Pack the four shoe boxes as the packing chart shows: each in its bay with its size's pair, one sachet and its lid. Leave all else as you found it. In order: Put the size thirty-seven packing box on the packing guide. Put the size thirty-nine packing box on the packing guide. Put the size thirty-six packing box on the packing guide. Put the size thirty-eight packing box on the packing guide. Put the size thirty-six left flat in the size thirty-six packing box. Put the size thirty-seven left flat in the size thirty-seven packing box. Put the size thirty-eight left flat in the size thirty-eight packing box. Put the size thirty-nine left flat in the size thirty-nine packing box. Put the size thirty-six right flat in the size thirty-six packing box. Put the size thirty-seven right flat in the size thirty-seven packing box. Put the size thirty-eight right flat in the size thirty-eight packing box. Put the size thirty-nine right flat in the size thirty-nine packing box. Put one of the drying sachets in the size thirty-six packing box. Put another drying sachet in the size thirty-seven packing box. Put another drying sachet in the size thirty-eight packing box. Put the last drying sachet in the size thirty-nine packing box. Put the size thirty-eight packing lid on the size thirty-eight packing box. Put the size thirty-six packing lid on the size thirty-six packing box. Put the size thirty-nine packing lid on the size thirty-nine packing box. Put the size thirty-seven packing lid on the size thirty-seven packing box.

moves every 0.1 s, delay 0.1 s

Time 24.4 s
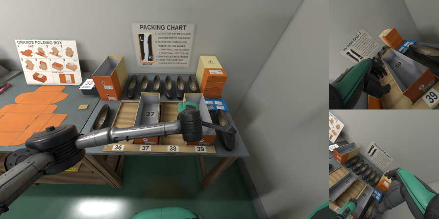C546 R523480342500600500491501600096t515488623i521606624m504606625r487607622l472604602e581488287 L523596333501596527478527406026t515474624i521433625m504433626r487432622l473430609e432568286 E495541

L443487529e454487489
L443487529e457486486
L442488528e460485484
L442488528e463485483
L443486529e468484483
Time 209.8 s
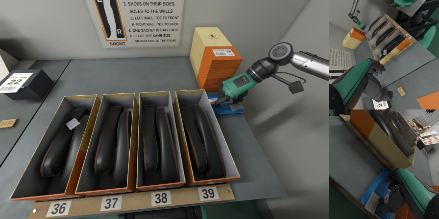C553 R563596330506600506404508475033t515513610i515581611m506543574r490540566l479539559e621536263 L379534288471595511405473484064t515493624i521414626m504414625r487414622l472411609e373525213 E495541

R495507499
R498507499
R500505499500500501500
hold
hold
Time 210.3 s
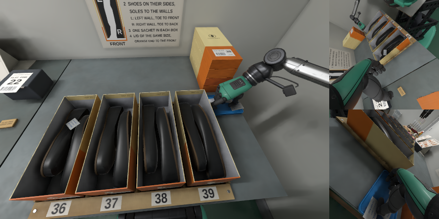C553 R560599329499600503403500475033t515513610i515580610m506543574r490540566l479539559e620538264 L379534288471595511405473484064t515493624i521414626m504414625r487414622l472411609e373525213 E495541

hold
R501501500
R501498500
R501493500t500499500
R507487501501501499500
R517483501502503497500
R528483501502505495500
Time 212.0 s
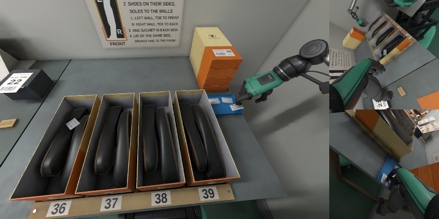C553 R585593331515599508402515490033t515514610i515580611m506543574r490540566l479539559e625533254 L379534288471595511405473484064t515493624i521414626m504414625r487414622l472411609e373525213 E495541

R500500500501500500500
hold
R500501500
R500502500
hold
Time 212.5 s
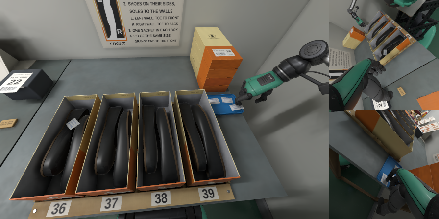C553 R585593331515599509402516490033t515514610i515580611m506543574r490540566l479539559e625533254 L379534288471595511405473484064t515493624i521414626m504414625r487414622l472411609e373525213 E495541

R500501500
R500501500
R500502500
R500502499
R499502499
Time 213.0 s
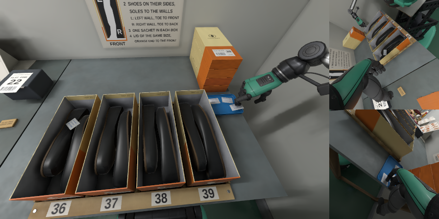C553 R585594331515599509402516490033t515514610i515580610m506543574r490540566l479539559e625534254 L379534288471595511405473484064t515493624i521414626m504414625r487414622l472411609e373525213 E495541

R497503499
R497503500
R497502500
R496502500
R496503499i499502501
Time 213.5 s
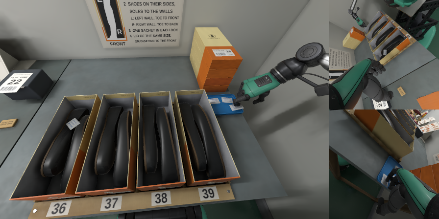C553 R584595331514599508402515490032t515514610i516579610m506543574r490540566l479539559e625534255 L379534288471595511405473484064t515493624i521414626m504414625r487414622l472411609e373525213 E495541

R496502499
R494502499
R491502499i499502501
R489501499
R488501499
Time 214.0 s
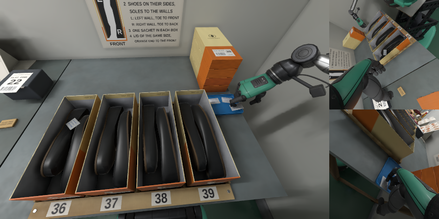C553 R580596331515599508402515490033t515514610i515580610m506543574r490540566l479539559e625534255 L379534288471595511405473484064t515493624i521414626m504414625r487414622l472411609e373525213 E495541

R486501499
R485501499i500499500
R486501499
R489502499
R493501499
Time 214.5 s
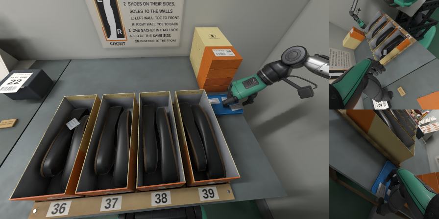C553 R573596330515599508402516490033t515514610i515581611m506543574r490540566l479539559e624535257 L379534288471595511405473484064t515493624i521414626m504414625r487414622l472411609e373525213 E495541

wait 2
R500500500
hold
R500496500
R500488500
R510485501499500503500
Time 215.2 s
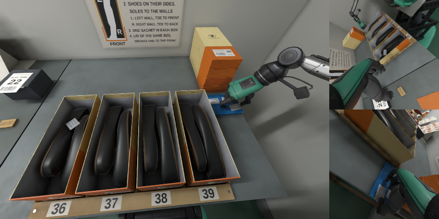C553 R571596330515599508402516490033t515514610i515580611m506543574r490540566l479539559e624535257 L379534288471595511405473484064t515493624i521414626m504414625r487414622l472411609e373525213 E495541

R526489502499500509500
R537497502499500514500
R538505502498500517500
R532509503498500517500
R520511503499500513500
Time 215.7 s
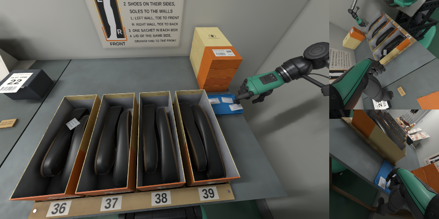C553 R584593331496600506401497490033t515514610i515580611m506543574r490540566l479539559e625534254 L379534288471595511405473484064t515493624i521414626m504414625r487414622l472411609e373525213 E495541

R509510501500499508500
R501507500
R497504499
R495503499
R495502499
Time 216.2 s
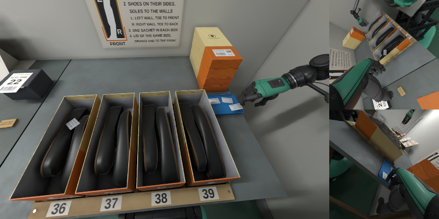C553 R588597332482598505402483489033t515514610i515580611m506543574r490540566l479539559e624536255 L379534288471595511405473484064t515493624i521414626m504414625r487414622l472411609e373525213 E495541

R495502500
R496502500
R495503500i500501500
R495504499
R495504499
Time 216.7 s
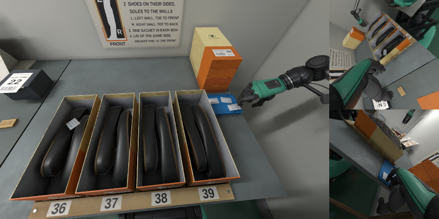C553 R586598332482598505402483490032t515514610i515579610m506543574r490540566l479539559e624537255 L379534288471595511405473484064t515493624i521414626m504414625r487414622l472411609e373525213 E495541

R493504499499500498500i499503501
R489503499500500495500
R485502498501501492500i499504502
R480500498501501489500i499506503
R479497498501501487500
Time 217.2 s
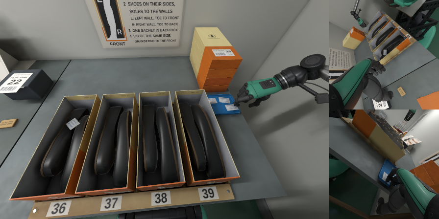C553 R581598331488599506401488490032t515514610i515579609m506543574r490540566l479539559e624536255 L379534288471595511405473484064t515493624i521414626m504414625r487414622l472411609e373525213 E495541

R479494499501501487500i500499500
R482492498501501490500
R486490499500500496500
R485492499499500501500
R480498498498499503500
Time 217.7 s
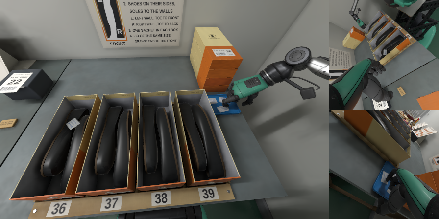C553 R572595330506600507401507491033t515514610i515581611m506543574r490540566l479539559e624536256 L379534288471595511405473484064t515493624i521414626m504414625r487414622l472411609e373525213 E495541

R477502498498499504500e497502507
R477503498498500504500e497501507
R484502499498500503500e497500507
R493501499e499501502
hold
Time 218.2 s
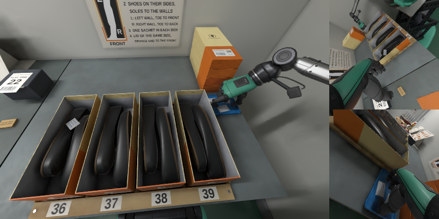C553 R561596329501600503400501490033t515514610i515580611m506543574r490540566l479539559e622536260 L379534288471595511405473484064t515493624i521414626m504414625r487414622l472411609e373525213 E495541

hold
hold
R500500500500496500500
R499500500500491500500
R499500500500487500500
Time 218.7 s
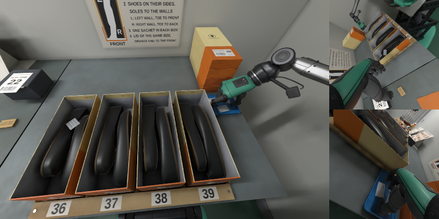C553 R561596329500600503401500488033t515514610i515580611m506543574r490540566l479539559e622537260 L379534288471595511405473484064t515493624i521414626m504414625r487414622l472411609e373525213 E495541

R499501500500484500500
R499501500500484500500
R499502500500486500500
R499504500500491500500
R500506500500496500500
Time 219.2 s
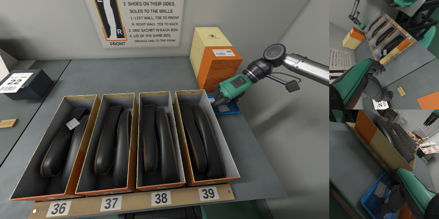C553 R560596329499600503407500462033t515514610i515580611m506543574r490540566l479539559e619539266 L379534288471595511405473484064t515493624i521414626m504414625r487414622l472411609e373525213 E495541

R500506499
R500504499
R500502500
hold
hold
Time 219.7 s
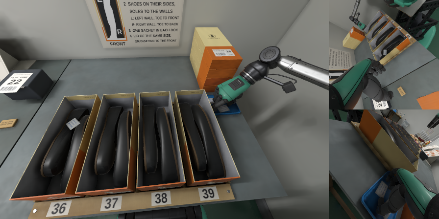C553 R560599329499600503409500459033t515514610i515580610m506543574r490540566l479539559e618540267 L379534288471595511405473484064t515493624i521414626m504414625r487414622l472411609e373525213 E495541

R500502500t501504497i501495497
R500503500
Rt501504497
R501501500t501504499i501496500
R500501500t501505500i501495501
hold
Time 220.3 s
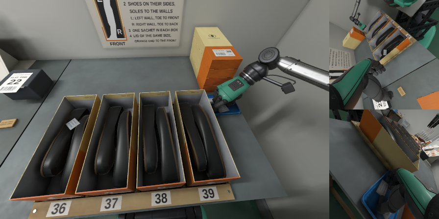C553 R560600329499600503409500459025t516519606i517574607m506543574r490540566l479539559e618540267 L379534288471595511405473484064t515493624i521414626m504414625r487414622l472411609e373525213 E495541

Rt499500500i500499500
R501502500t500503499i500497498m500500498r500500498l500500498
Rm500500497r500500497
R501500500t500504500i500496499m500500497l501500497
R500495500m500500497r500500497
R500488500m500500497r500500497l501501498
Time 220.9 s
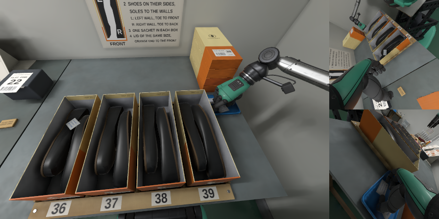C553 R560599329499600503409500459023t516520606i517573607m506544571r491540564l479539557e618540267 L379534288471595511405473484064t515493624i521414626m504414625r487414622l472411609e373525213 E495541

R500473499t501504499i501495499m500500497l500500498
R499460499m500500497r500500497l500500498
R495451499500501500500e501484502
R488449497499504500500t500505499m500500497r499501498l500501498e501486501
R473461492499509500500e501491500
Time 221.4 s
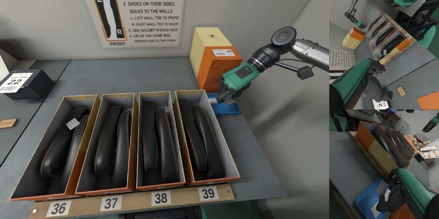C553 R559583328499600503409500459023t517520607i517573608m506544567r491540560l479540554e619536267 L379534288471595511405473484064t515493624i521414626m504414625r487414622l472411609e373525213 E495541

R457477488499514500500
R445487485499517500500m500501499r500501499l500501499
R439492483499519501500
R437494483500521501500
R436495483500521501500e487497519
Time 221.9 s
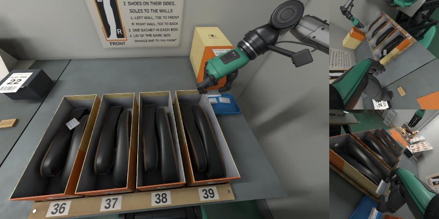C553 R536570322500600502401500484024t517520607i517573608m506544565r490542558l478541552e617533270 L379534288471595511405473484064t515493624i521414626m504414625r487414622l472411609e373525213 E495541

R436495483500520501500e481495525
R436495483500520501500e475495530
R436497482500521501500e469494533
R436500482500521501500
R436501483500520501500
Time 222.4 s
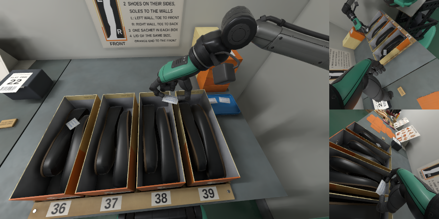C553 R502568312501600501403501523024t517520607i517573608m506545564r490542558l478542552e605531284 L379534288471595511405473484064t515493624i521414626m504414625r487414622l472411609e373525213 E495541

R436503483500520501500
R438505483501520501500
R442507484501519501500e436494523
R456513488501514501500
R472520492501509501500
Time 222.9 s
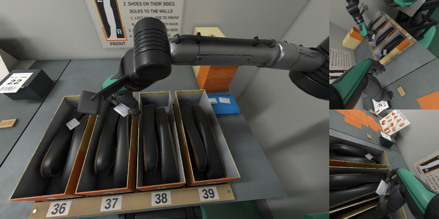C553 R469570303501600499417501556024t517520607i517573608m506545564r490542558l478542552e574528301 L379534288471595510405473484064t515493624i521414626m504414625r487414622l472411609e373525213 E495541

R487524496500505500500
R496523499
R500517500
R501510500
hold
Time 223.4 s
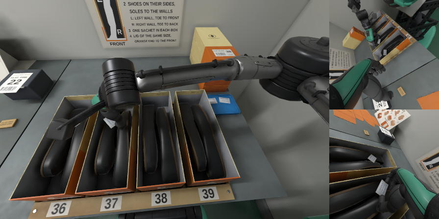C553 R461581300501600500423501563024t517520607i517573608m506545564r490542558l478542552e565533302 L379534288471595511405473484064t515493624i521414626m504414625r487414622l472411609e373525213 E495541

R500501500
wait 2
R500499500t500504499i500497499
R500498500t500501500i500499500
R500497500t500499500i500501500
R500496500t500498500
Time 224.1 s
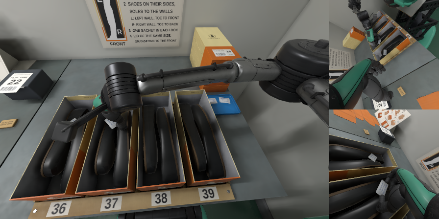C553 R461582301500600500423501563024t516520607i517573608m506545564r490542558l478542552e565534302 L379534288471595511405473484064t515493624i521414626m504414625r487414622l472411609e373525213 E495541

R500489500t500497500i500503500
R501480500t499496500i499505500m500500502r500500502l500499501e503488501
R508473502500498500500t499495503i499506503m500499505e509484499
R518471505501495499500t499496502m500499507r500497504l501497503
R534478511501491498500m500499507r500497504l501498503
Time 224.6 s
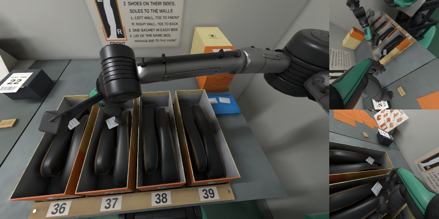C553 R463574301500600500422500562030t516515608i516578608m506544566r490542559l478541553e567529302 L379534288471595511405473484064t515493624i521414626m504414625r487414622l472411609e373525213 E495541

R548487516501488497500l501498503
R558493519501486497500m500500503r500500502l500500502
R562496521501485496500l500500502
R563497521501484496500r500501501e553501468
R563498521501484496500r500501501l500500502e548500465
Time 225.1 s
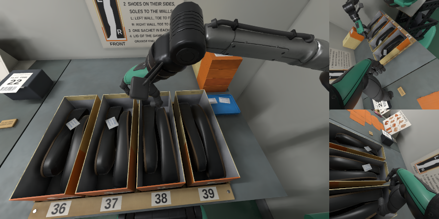C553 R488567310505600504410503544033t515513609i516580611m506543574r490539564l479539557e593528293 L379534288471595511405473484064t515493624i521414626m504414625r487414622l472411609e373525213 E495541

R564499521502484496500r500501502
R564501521501484496500
R564504521501485495500l500501501
R564505522501485495500
R564505522501484496500
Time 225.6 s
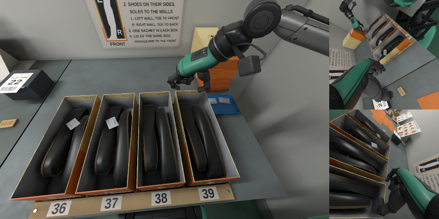C553 R522567322510599509402508516033t515513609i516580611m506543574r490540566l478539559e614530275 L379534288471595511405473484064t515493624i521414626m504414625r487414622l472411609e373525213 E495541

R562506521501484496500
R556511519501486496500e508499487
R547519518501489496500
R531530515501493497500
R516539512500496498500
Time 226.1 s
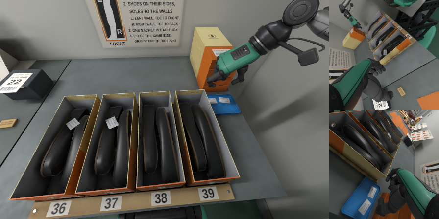C553 R553572333512598515402514490033t515513609i516580611m506543574r490540566l478539559e620531266 L379534288471595511405473484064t515493624i521414626m504414625r487414622l472411609e373525213 E495541

R506540508
R501536505
R499526502
R500515500
R500506499
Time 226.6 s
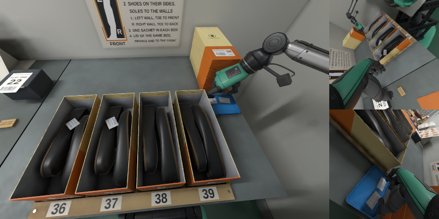C553 R557591337513598515402516486033t515513609i516580611m506543574r490540566l478539559e619536267 L379534288471595511405473484064t515493624i521414626m504414625r487414622l472411609e373525213 E495541

hold
hold
hold
R500501500
R500503501
R500504501500501500500
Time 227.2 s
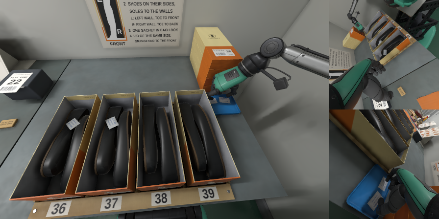C553 R557593337514598516402516487033t515513609i516580611m506543574r490540566l478539559e619536267 L379534288471595511405473484064t515493624i521414626m504414625r487414622l472411609e373525213 E495541

R500505500
R500505500
R500505500
R500505500
R500505500
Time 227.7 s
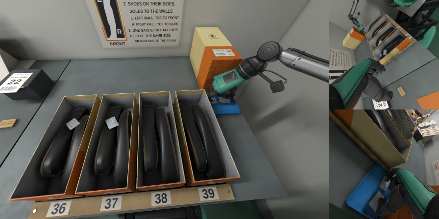C553 R557596338514598516402516487033t515513609i516580611m506543574r490540566l478539559e619537267 L379534288471595511405473484064t515493624i521414626m504414625r487414622l472411609e373525213 E495541

R500499500i499501500
hold
hold
hold
hold
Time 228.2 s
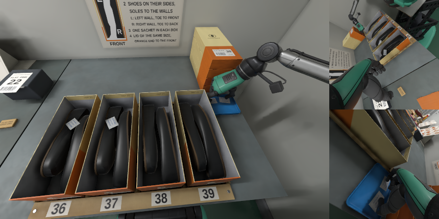C553 R557596338514598516402516487034t515513609i515580610m506543574r490540566l478539559e619537267 L379534288471595511405473484064t515493624i521414626m504414625r487414622l472411609e373525213 E495541

hold
R504500495
R508501490
R509501488
R509500489
R508499489
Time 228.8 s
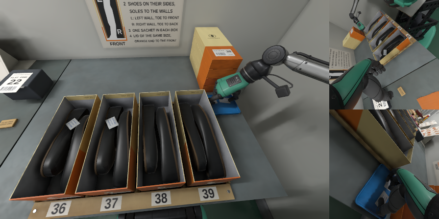C553 R560596334514598516402516487034t515513609i515580610m506543574r490540566l478539559e621536263 L379534288471595511405473484064t515493624i521414626m504414625r487414622l472411609e373525213 E495541

R507499490
R503498494499500501500
R498498499497500503500
R492499502495500506500
R488502502493499508500
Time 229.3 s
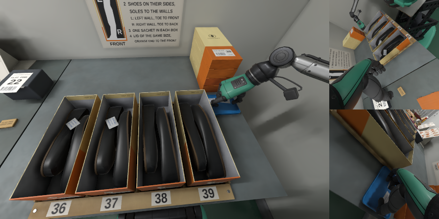C553 R562595331511599513402512487034t515513609i515580610m506543574r490540566l478539559e623535260 L379534288471595511405473484064t515493624i521414626m504414625r487414622l472411609e373525213 E495541

R488504502493499508500
R490505502494499506500
R495507501497500504500
R498508500
R500505500500500500500
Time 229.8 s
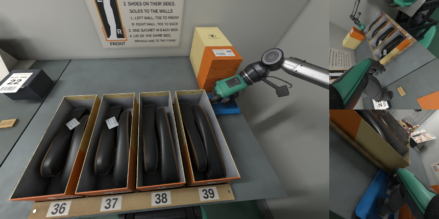C553 R556598331500600503401500486034t515513609i515580610m506543574r490540566l478539559e620538264 L379534288471595511405473484064t515493624i521414626m504414625r487414622l472411609e373525213 E495541

hold
hold
hold
R501499500t500501500
R501495500i500501501
R500490502501500499500
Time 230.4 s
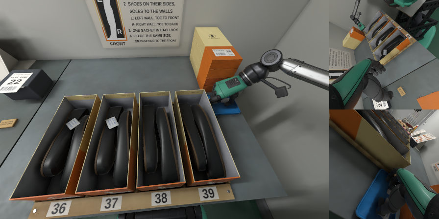C553 R556598331500600503401500485033t515513609i515580610m506543574r490540566l478539559e620539265 L379534288471595511405473484064t515493624i521414626m504414625r487414622l472411609e373525213 E495541

R500486504502500497500
R500487508505499494500i500499500
R501491512507498492500t500499500
R501495512507498492500
R500498510506499494500
